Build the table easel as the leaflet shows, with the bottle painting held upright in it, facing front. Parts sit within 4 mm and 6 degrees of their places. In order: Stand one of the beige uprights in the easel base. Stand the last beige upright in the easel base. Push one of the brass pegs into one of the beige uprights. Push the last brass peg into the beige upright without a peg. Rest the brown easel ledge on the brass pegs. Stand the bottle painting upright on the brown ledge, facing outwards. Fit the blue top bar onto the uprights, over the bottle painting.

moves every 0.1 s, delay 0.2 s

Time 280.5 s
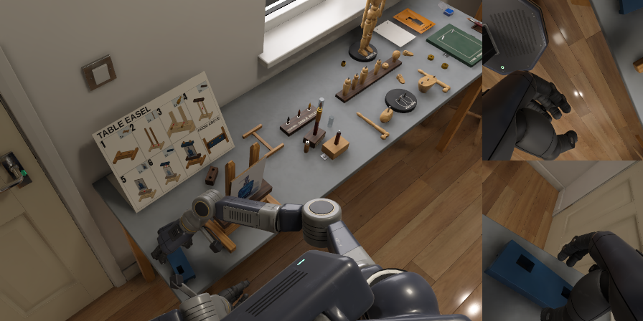C553 R454800397491598515413500450067t515506624i524588626m506588625r490540566l479539559e550729383 L504767357561538569525408529024t515473624i521434625m504434625r488433622l473431609e413740303

R501513499500500500500t500505500i500496500m500495500
R501509499t500505500i500496500m500495500
R501504499t500504500i500496500m500495500 L502500499
R501501499t500504500i500495500m500495500
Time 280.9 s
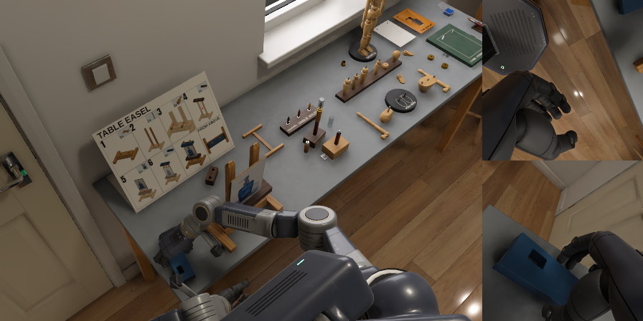C553 R454807397491598515414500449057t515511624i524583626m506582625r490540566l479539559e548733380 L504767357561538569525408529024t515473624i521434625m504434625r488433622l473431609e413740303

Rt500504500i500495500m500495500
Rt500504500i500495500m500495500
Rt499499500i500495500m500501500
Rt499500500i500499500m500499500
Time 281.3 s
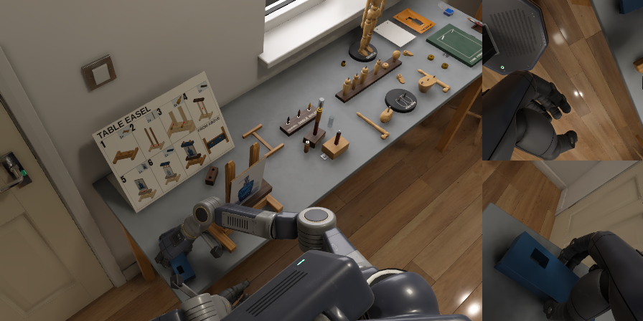C553 R454808397491598515414500449048t516515624i524578626m506577625r490540566l479539559e548733379 L504767356561538569525408529024t515473624i521434625m504434625r488433622l473431609e413740303

Rt501513498i500495499m500494498r500500498l500500499
Rt502526495i499490498m500488497r500500497l501500497
Rt503533491i499485496m500485495r500500497
Rt503531492i498485497r500500497l501501497
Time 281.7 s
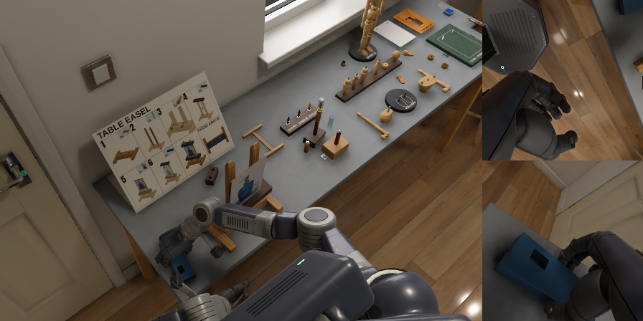C553 R454808397491598515414500449045t515516624i524575625m506576625r490540565l478539559e548733379 L504767356561538569525408529024t515473624i521434625m504434625r488433622l473431609e413740303

R501496499t503532492i498483497m499483495r500500497
R501493499r500500497l500500498
R501487499r500500497l500500498e502491505
R501482499
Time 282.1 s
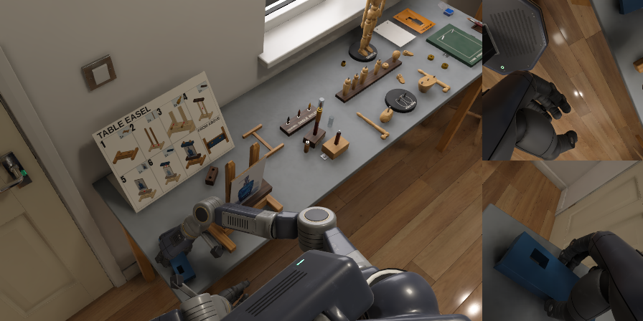C553 R454807397491598515414500450043t516517624i523575626m506575625r490540561l479540555e548733380 L504767357561538569525408529024t515473624i521434625m504434625r488433622l473431609e413740303

R501483500t502533491i499484496r500501497l500501498
R501488499
R501492499
Rr500501499l500501499
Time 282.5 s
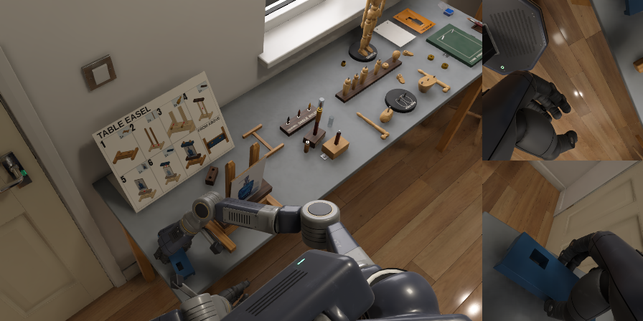C553 R454801397491598515414500450043t516517624i524575626m506575625r490541558l479540553e550730382 L504767356561538569525408529024t515473624i521434625m504434625r488433622l473431609e413740303

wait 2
Rr499501499
R501498499 L501499500
R501493499 L502498503501499499500
R501486500 L503495508503497496500
R500474501500501500500 L507491514505494493500
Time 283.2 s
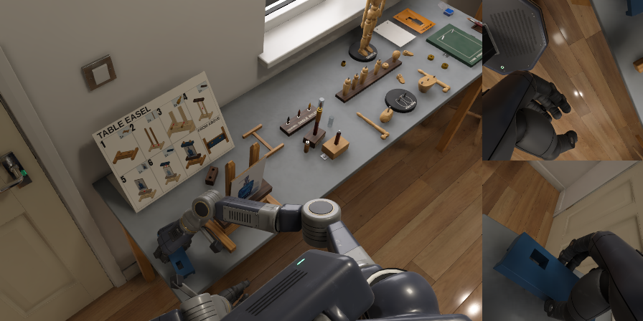C553 R454799397491598515414500449043t515517624i524575625m506575625r490542556l478542551e550729382 L504767357561538569525408529024t515473624i521434625m504434625r488433622l473431609e413740303

R500462502500503500500e505480510 L511488519506492490500
R499455504500507500500e507474512 L517485518506491488500e517521498
R499452507500512500500e507472511 L522484514506490487500
R499452509499515500500e505469510 L527484509506490487500
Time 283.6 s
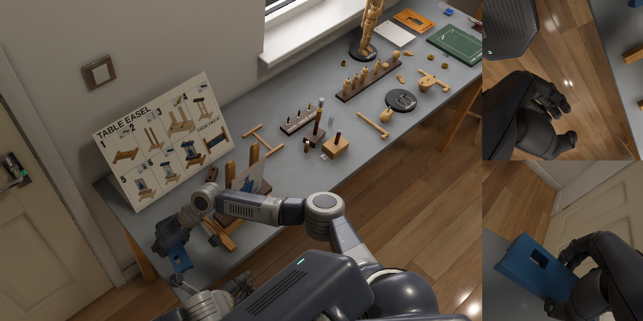C553 R453789398492598515413500451043t515517624i524575625m506575625r490542556l478542551e552724385 L506763363558527576513404524024t515473624i521434625m504434625r488433622l473431609e416744302

R500452511499516500500 L531486507506490487500
R501453513500517500500 L532491510506490486500
R502455515500518500500 L530495514506491486500e533523493
R504456517500518500500 L524499522505491486500
